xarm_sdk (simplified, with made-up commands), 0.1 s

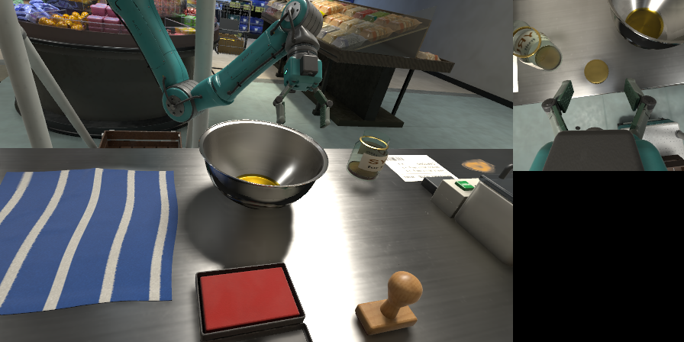R 779 419 977, 66 -6 -75, -10 -99 -1, 84. Camera 1292 150 1213, -79 28 -54, 25 96 14
arm.set_servo_cartesian([778.9, 418.7, 977.3, -179.6, -41.6, -6.1])
arm.set_gripper_position(745)

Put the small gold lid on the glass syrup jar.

arm.set_servo_cartesian([779.2, 418.6, 977.5, -179.8, -41.6, -6.1])
